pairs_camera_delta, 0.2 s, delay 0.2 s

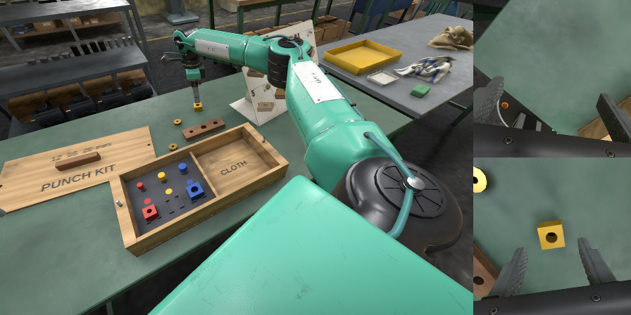R -164 -254 827, -1 66 75, -22 -73 64, 60. L -469 141 338, 0 66 75, 39 -69 61, 110. Base. Head -44 49. Camera 1327, 0 -66 -75

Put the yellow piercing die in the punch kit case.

R: position x=+0 y=+4 z=+4 rotation rx=+0.0 ry=+0.4 rz=+0.4 | L: position x=+0 y=+0 z=+0 | base forward=+0 left=+0 turn_left=+0.0 | head pan=+0.1 tilt=-0.1
